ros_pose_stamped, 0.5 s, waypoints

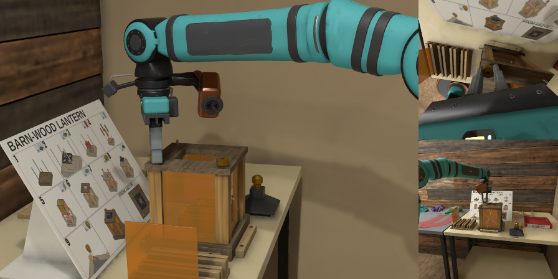R 729 -144 203, 0 0 -100, 56 -83 0, 23. Camera 160 847 518, 40 -88 -24, -91 -41 -2
pose: {position: {x: 0.7291, y: -0.1436, z: 0.2026}, orientation: {x: 0.955, y: 0.295, z: 0.001, w: 0.000}}
gripper: {position: 0.0230}

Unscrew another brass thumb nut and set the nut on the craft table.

pose: {position: {x: 0.7295, y: -0.1437, z: 0.2032}, orientation: {x: 0.646, y: 0.764, z: 0.000, w: -0.001}}
gripper: {position: 0.0130}
